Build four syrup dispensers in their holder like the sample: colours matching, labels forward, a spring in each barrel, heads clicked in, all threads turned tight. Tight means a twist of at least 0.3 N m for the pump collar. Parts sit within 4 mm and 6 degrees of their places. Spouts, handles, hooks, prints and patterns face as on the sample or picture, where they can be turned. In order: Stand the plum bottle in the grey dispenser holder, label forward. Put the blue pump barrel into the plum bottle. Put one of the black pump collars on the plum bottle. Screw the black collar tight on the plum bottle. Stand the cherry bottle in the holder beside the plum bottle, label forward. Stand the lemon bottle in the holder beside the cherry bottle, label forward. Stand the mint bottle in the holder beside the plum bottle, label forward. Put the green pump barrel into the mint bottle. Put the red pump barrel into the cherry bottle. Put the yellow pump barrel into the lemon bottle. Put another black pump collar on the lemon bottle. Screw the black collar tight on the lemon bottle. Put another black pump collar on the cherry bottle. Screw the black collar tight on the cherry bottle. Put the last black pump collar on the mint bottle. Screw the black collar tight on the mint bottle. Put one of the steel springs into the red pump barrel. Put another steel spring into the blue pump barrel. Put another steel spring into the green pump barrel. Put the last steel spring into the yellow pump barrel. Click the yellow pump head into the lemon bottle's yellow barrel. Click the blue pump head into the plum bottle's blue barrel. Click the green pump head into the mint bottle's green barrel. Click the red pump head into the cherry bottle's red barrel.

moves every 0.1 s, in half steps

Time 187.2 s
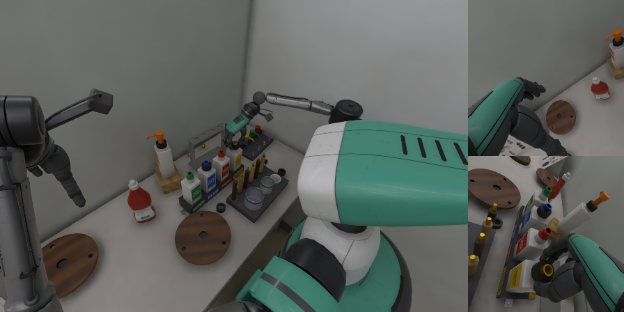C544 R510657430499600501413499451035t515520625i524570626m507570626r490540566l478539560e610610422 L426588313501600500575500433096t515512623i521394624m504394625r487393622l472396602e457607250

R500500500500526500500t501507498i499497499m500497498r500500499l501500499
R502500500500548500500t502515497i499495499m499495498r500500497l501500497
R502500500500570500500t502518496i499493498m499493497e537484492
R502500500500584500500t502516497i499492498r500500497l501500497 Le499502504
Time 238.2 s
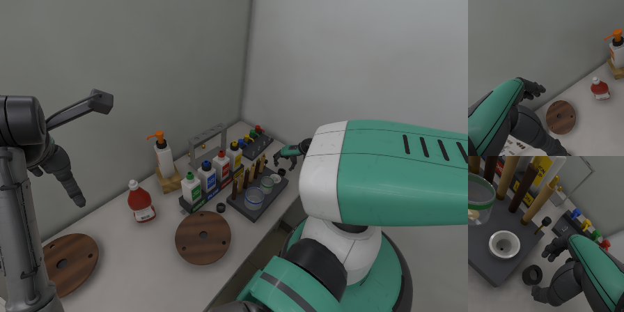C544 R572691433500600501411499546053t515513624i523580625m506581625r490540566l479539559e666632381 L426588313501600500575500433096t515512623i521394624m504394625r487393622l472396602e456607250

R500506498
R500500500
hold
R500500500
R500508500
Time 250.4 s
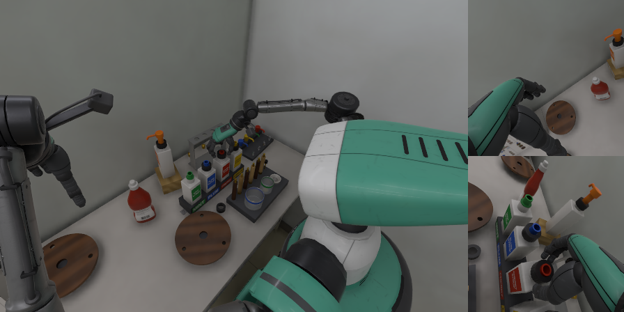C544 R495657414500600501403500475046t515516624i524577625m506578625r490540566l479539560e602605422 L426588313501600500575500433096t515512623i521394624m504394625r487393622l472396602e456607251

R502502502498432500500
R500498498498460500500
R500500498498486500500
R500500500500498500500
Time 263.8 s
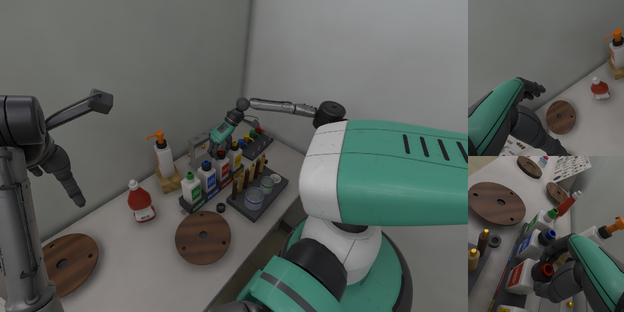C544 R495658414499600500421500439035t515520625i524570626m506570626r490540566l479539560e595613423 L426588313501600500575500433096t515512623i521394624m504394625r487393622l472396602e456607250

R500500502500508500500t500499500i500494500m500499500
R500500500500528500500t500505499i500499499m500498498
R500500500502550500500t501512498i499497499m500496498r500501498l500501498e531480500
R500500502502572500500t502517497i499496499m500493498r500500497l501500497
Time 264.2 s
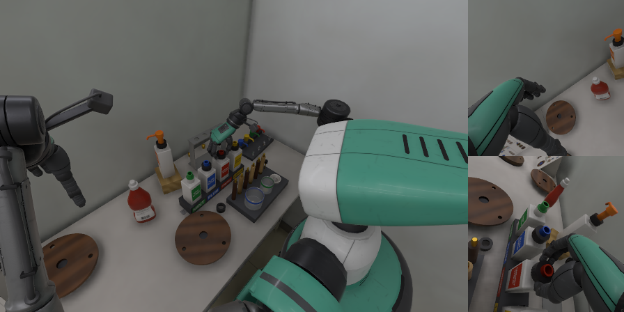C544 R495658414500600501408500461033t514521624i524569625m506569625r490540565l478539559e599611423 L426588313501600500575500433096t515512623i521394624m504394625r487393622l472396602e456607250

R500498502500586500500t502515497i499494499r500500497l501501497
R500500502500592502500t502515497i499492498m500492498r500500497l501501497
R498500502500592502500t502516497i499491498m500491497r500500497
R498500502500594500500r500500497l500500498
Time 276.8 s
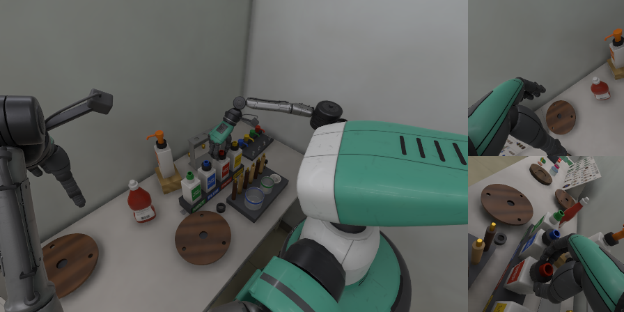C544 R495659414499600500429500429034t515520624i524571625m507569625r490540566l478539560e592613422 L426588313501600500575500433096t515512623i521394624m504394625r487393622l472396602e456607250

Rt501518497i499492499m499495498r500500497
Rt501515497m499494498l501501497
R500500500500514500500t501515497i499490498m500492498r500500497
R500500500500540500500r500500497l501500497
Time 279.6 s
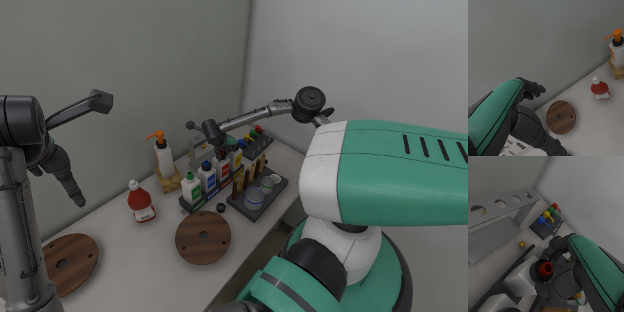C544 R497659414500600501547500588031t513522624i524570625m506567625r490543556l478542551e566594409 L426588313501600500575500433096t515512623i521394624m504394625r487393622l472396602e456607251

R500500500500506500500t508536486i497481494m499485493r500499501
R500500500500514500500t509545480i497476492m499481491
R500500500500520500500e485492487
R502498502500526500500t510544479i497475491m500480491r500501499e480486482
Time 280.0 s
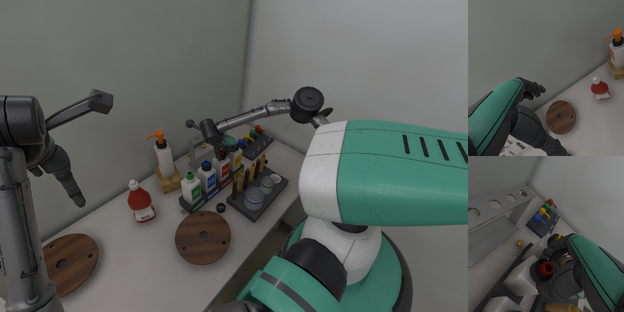C544 R496659414500600501556500583029t511524624i524569625m506567624r490542557l478542551e564594408 L426588313501600500575500433096t515512623i521394624m504394625r487393622l472396602e456607251

R502498502500524500500i496475491
R500498500500520500500t512544479i496475491
R500498500500514500500
hold
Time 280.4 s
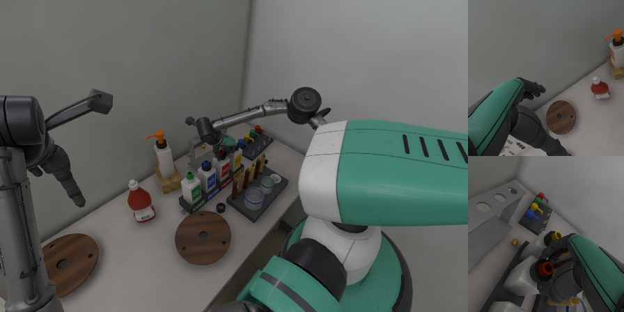C544 R496659414500600501566500575028t510524624i525569625m507567625r490543556l478542551e561594406 L426588313501600500575500433096t515512623i521394624m504394625r487393622l472396602e456607250

Rt515544479i495475491m498479491
hold
hold
hold
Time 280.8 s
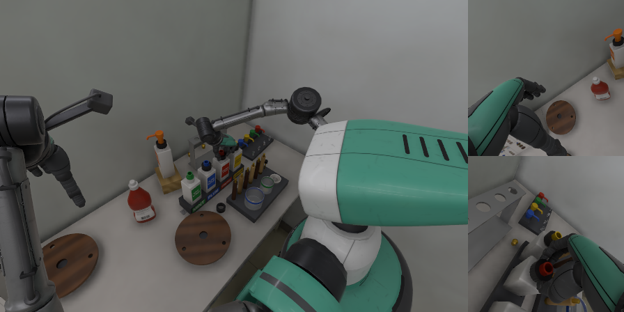C544 R496659414500600501565500576028t510524624i524569625m506567625r490543556l478542551e561594406 L426588313501600500575500433096t515512623i521394624m504394625r487393622l472396602e456607251

R502500500500508500500t516545479e494490491
R502500500500516500500e487490486
R502498500500518500500
R500498502500518500500e490496490
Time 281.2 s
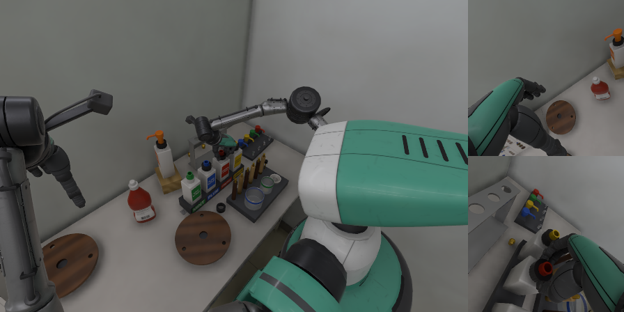C544 R496659413500600501572500570028t511524624i524569625m506566625r490543556l478542551e560592404 L426588313501600500575500433096t515512623i521394624m504394625r487393622l472396602e456607251

hold
Rt516545478
hold
hold
R502500502500508500500
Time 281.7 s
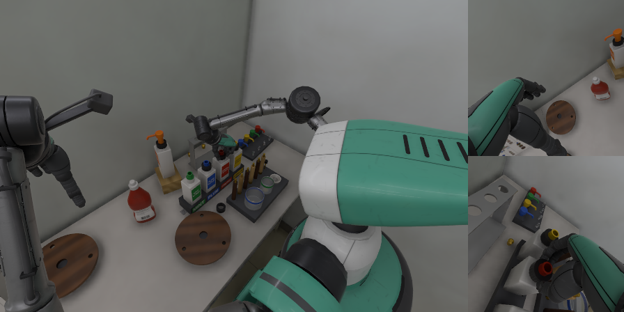C544 R496659414500600501574500568028t511524624i524569625m506566625r490543556l478542551e559592403 L426588313501600500575500433096t515512623i521394624m504394625r487393622l472396602e456607250

R502500500500514500500t518545477i497474490m499481491
R500500500500516500500
R500500502500514500500
R500500502500510500500t517544478i493471489m501484493
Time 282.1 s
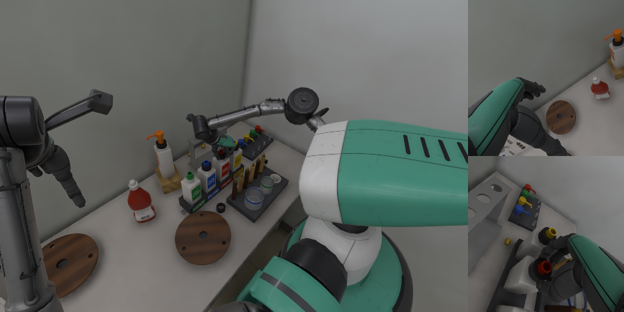C544 R497659413500600501579500562026t512526624i527570625m504563624r490543556l478542551e558592403 L426588313501600500575500433096t515512623i521394624m504394625r487393622l472396602e456607250

hold
Rt513541479i495468487m501493497
Rt507532484i503472490m500498499
R499500515502500500500t503522490i504480493
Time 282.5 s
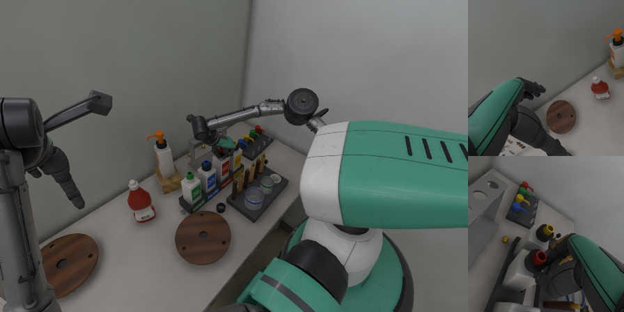C544 R497659411501600500580499560005t524537621i516566624m505547617r490543556l478542551e557593403 L426588312501600501575500433096t515512623i521394624m504394625r487393622l472396602e456607250

R498500519502492502500t499506498i501497499m500501500
R496500519500484502500t497497501i499504501
R497500517500486502500t498497500i499505501m500502501
Rt499498500i500505501m500503501
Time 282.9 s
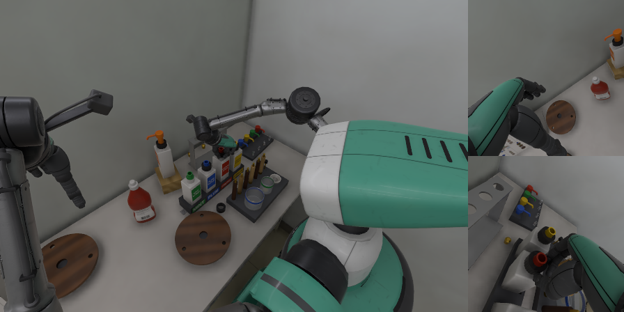C544 R497659413500600501575500566014t521530623i516571625m505549617r490543556l478542551e559592403 L426588313501600501575500433096t515512623i521394624m504394625r487393622l472396602e456607251

Rt501500499i499503500m500503501
Rt502496500i500506500m500509502r500499501l500499501
Rt499487501i502513499m501523505r500500503
Rt497482501i505515499m501529506r500499504l501498505
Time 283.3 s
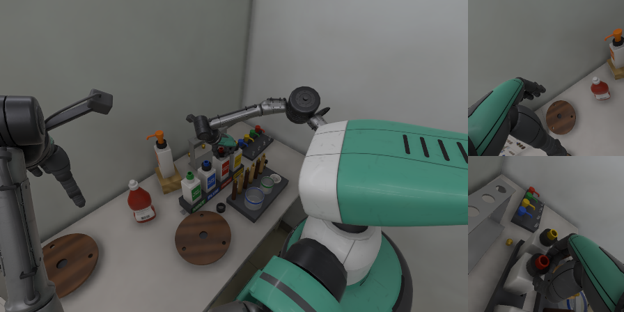C544 R497659414500600501575499566030t520524623i517579625m505559620r490543557l478541552e559592404 L426588313501600500575500433096t515512623i521394624m504394625r487393622l472396602e456607251

Rt496488501i506508500m502532504r500497505l501499504
Rt497495501i504500501m501512503r500498506l501498504
Rt498500501i503495501m501500501r500500503l501499503
Rt499501500i502495500r500500503
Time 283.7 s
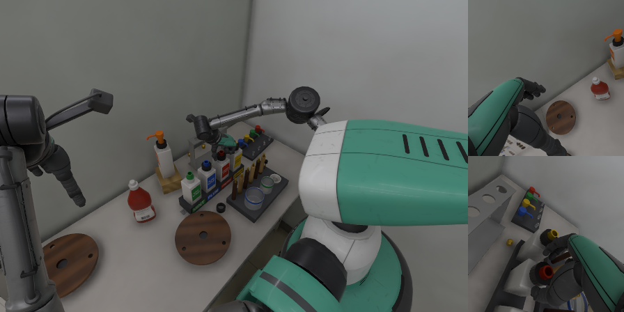C544 R497659414500600501575500567057t516512624i523585626m506584625r490541564l479539557e559592404 L426588313501600500575500433096t515512623i521394624m504394625r487393622l472396602e456607251

Ri501495500l500500502
R500500500
Rr500500501
Rt499502500i500498500m500497500l500501501
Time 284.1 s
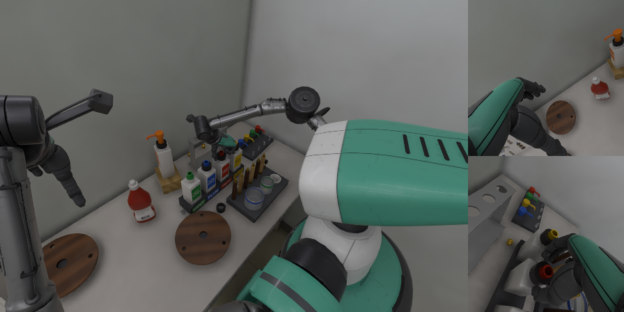C544 R497659414500600501575500567052t516513624i524580626m507581625r490540565l479539559e559592404 L426588313501600500575500433096t515512623i521394624m504394625r487393622l472396602e456607250

R500498500500496500500t500505500i500498500
R500498500500490500500t501517498i499492499m499492498r500500498l500501499
R500500500500470500500t500503500i500498500m500498500r499500500l501500500
R500500502500446500500t499497501m500501501r500500501e529478510
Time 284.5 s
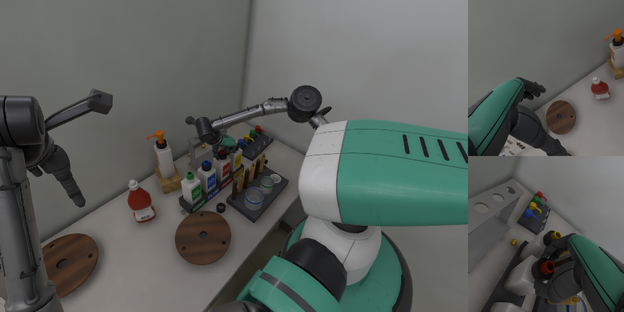C544 R496660414500600501563499577039t516522624i523576625m506575625r490540565l479539559e561591404 L426588313501600500575500433096t515512623i521394624m504394625r487393622l472396602e456607250

R498500502500424500500t499492501m500503501l500500501
R498498500498410500500
R500500500498406500500t500499500e570486531
R500498500500406500500
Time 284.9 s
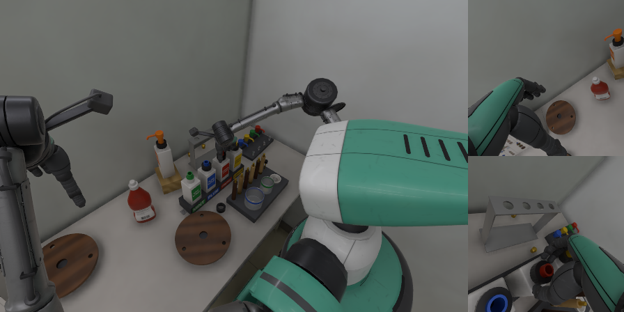C544 R496659414500600500503500600047t515515624i524577626m506578625r490540566l479539560e572587409 L426588313501600500575500433096t515512623i521394624m504394625r487393622l472396602e456607250

R500500500500418500500
R500498500500434500500e560502522
R502500500500462500500
hold
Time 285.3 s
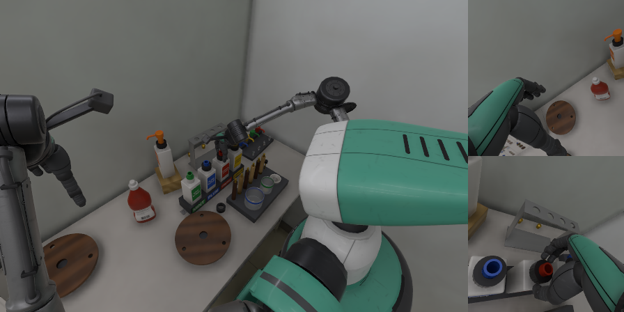C544 R496659414500600501464499593047t515516625i524577626m506578625r490540566l479539560e584587414 L426588313501600500575500433096t515512623i521394624m504394625r487393622l472396602e456607251

hold
hold
R500500500500500500500t500503500i500497500m500497500
Rt500506500i500495500m500495500
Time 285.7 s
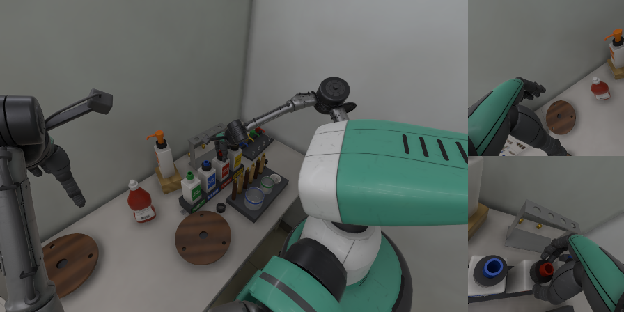C544 R496659414500600501464499593044t515517625i524575626m506576625r490540566l479539560e584587414 L426588313501600500575500433096t515512623i521394624m504394625r487393622l472396602e456607251

Ri500495500m500495500
Rt500505500i500495500m500495500
Rt500499500i500495500m500495500
Ri500499500m500495500
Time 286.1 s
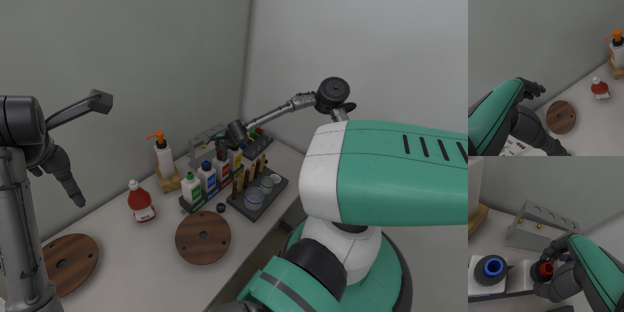C544 R496659414500600501464499593036t515519625i524570626m506569625r490540566l479539560e584587414 L426588313501600500575500433096t515512623i521394624m504394625r487393622l472396602e456607251

Rm500495500
Rm500495500
Rt501509499i500495499m500497499
Rt502524494i499488497m500491496r500500497l500500498
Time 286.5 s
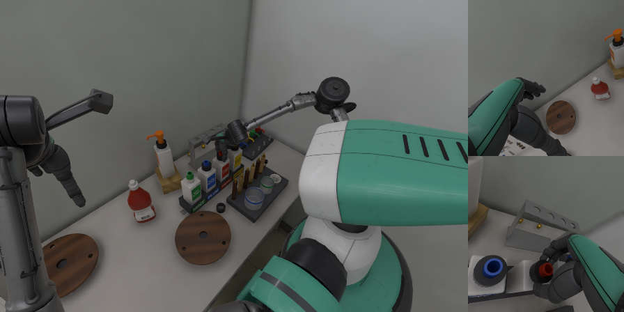C544 R496659414500600501464499593033t515520625i524569625m506567625r490540566l479539560e584587414 L426588313501600500575500433096t515512623i521394624m504394625r487393622l472396602e456607251

Rt503535489i498483495m499486493l501500497
Rr500500497
R500498500t503533489i498482495m500484493r500500497l501501497
R500498500500508500500
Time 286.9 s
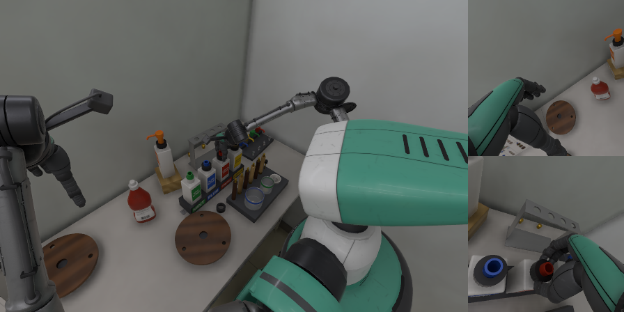C544 R496659414500600501465499594031t515522624i524569625m506566625r491540562l479540556e584587414 L426588313501600500575500433096t515512623i521394624m504394625r487393622l472396602e456607251

R500498500500514500500r500500497l500500498
R500498500500520500500m499485494r500500497l500500498
R500498500500524500500
R502498500500524500500r499501497l500501498
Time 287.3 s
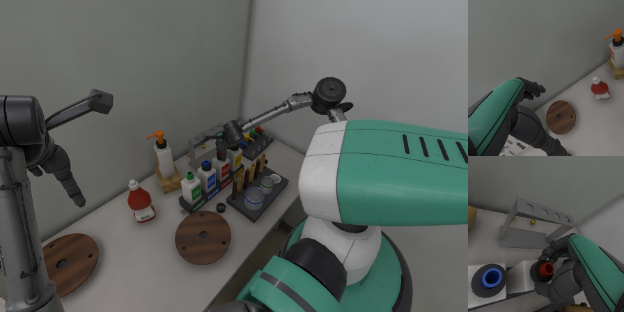C544 R496659414500600500479500598030t513522624i525568625m506567625r491540559l479540553e581587413 L426588313501600500575500433096t515512623i521394624m504394625r487393622l472396602e456607251

R502498498500518500500t505535488m499483493l500501498
R502498498500512500500t508539485i496480494m499481492
Rt510543482i496478492m499478490r500501499l500501498
Rt511545480i496477491m499478489
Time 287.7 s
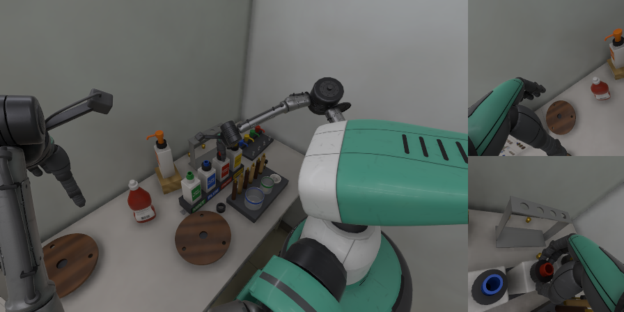C544 R496659414500600501486499599030t512522624i526567625m507567625r490542557l478542551e579587412 L426588314501600500575500433096t515512623i521394624m504394625r487393622l472396602e456607251

Rr500501499
Rr500501499
R500498500500506500500
R500498500500514500500e486496493
R500498498500522500500t512545480
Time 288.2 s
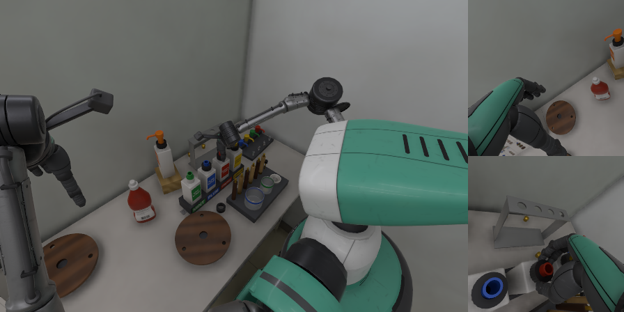C544 R496659414500600501493499600029t511523624i527567625m508566625r490543556l478542550e577587411 L426588314501600500575500433096t515512623i521394624m504394625r487393622l472396602e456607251

R502498498500526500500
R500498498500524500500
R500498498500520500500t515544480i494477491m497477489
hold
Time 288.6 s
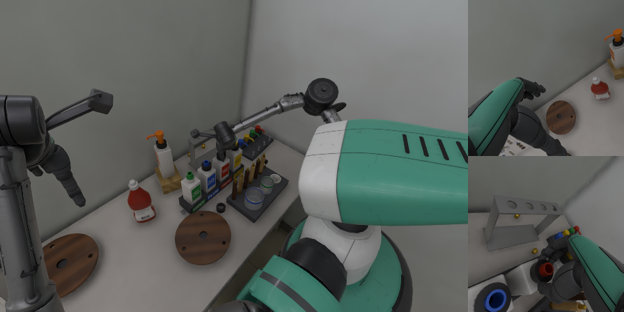C544 R496660414500600501507499600027t509524624i527567625m505565625r490543556l478542550e574587410 L426588314501600500575500433096t515512623i521394624m504394625r487393622l472396602e456607250

Rt518544479
Ri494476491m501480491
Rt517543480i494474490m502483492
hold
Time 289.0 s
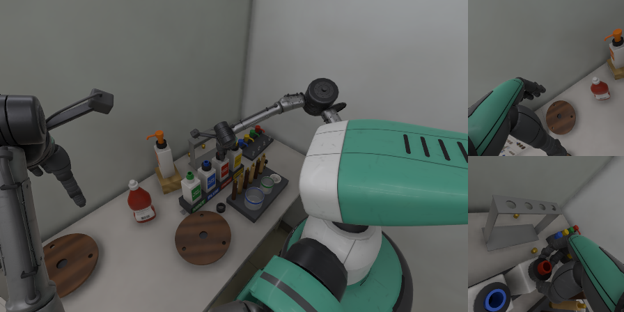C544 R496659414500600501507499600026t513525624i528569625m504563624r490543556l478542550e573587410 L426588313501600500575500433096t515512623i521394624m504394625r487393622l472396602e456607250

R498500500498492500500i493472489
R498500500498482500500
R500500500500484500500
R500500500m501488494
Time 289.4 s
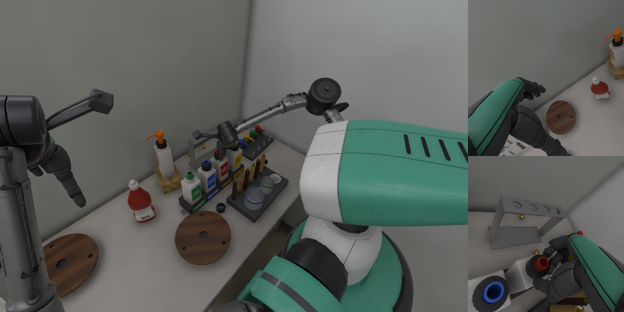C544 R496659413500600501497499600018t520528623i523572626m505550619r490543556l478542550e576587411 L426588313501600500575500433096t515512623i521394624m504394625r487393622l472396602e456607250

Rt507539481i497467487m501500501
Rt506538481i497465486m501505503
Rt503528489i502474492m500504503
Rt500508498i506494499m500502500
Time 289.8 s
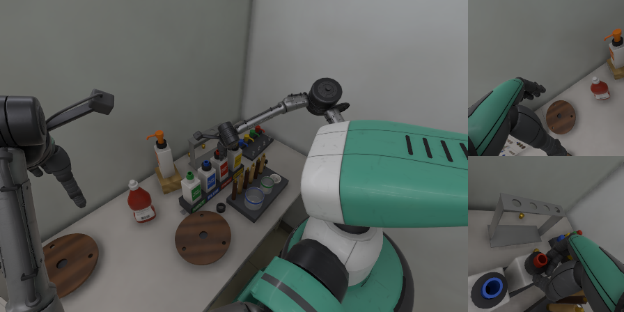C544 R497659413500600501498499600014t523530623i518568625m505551620r490543556l478542550e576587411 L426587313501600501575500433096t515512623i521394624m504394625r487393622l472396602e456607250

Rt498497501i503504501m500500499
Rt497497500i501505500m500499498
Rt498498500i501506501m500501500
Rt500499499i501504500m500503500
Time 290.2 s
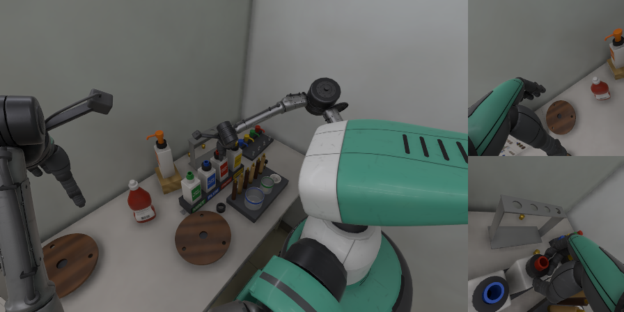C544 R496659414500600501498499600022t519525623i520573625m505550618r490543556l478542550e576587411 L426588313501600500575500433096t515512623i521394624m504394625r487393622l472396602e456607250

Rt500495500i502505500m501510502r500499502l500499501
Rt498489501i503509500m501524506r500497503l501497503
Rt497488501i503509500m501530506r500498506l500499504
Rt497492501i502505500m501524504r500499504l501498504
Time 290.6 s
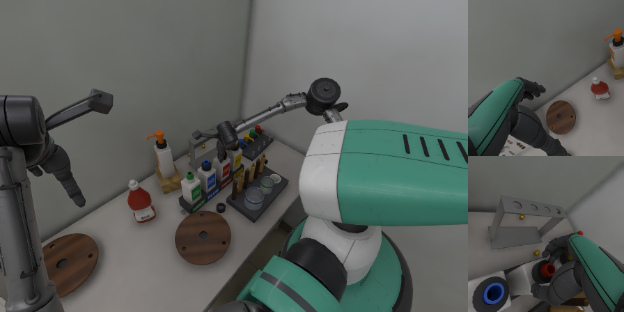C544 R496659414500600501498499600051t517514624i523584626m506577624r490540560l478540554e576587411 L426588313501600500575500433096t515512623i521394624m504394625r487393622l472396602e456607250

Rt497497500i501500499m500510501r500500503l500499505
Rt498500500i500497500m500500501r500500502
Ri500497500r500500502l500501503
R500500500r500500502l501500502
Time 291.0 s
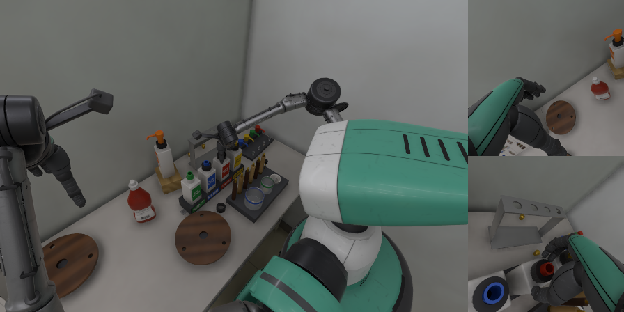C544 R496659414500600501498499600053t515513624i523581625m506581625r490540563l478539558e576587411 L426588313501600500575500433096t515512623i521394624m504394625r487393622l472396602e456607250

Rr500500502
Rr500500502
Rr500500502
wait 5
R500500500500496500500t500501500e502494498
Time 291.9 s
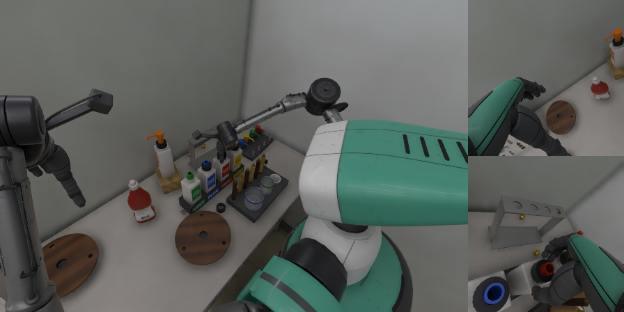C544 R496659414500600501498499600052t515513624i523581625m506580625r490540566l479539560e576587411 L426588313501600500575500433096t515512623i521394624m504394625r487393622l472396602e456607250

R500500500500488500500t500510499i500495499m500495499r500500499l500500499
R498500500498464500500t500502500i500498500m500498500r500501500l500501500
R498500498498438500500t500508500i500496500m500496500r500500499
R500500498498414502500t500498501i500500501m500500501r500500501l500500501e575512527
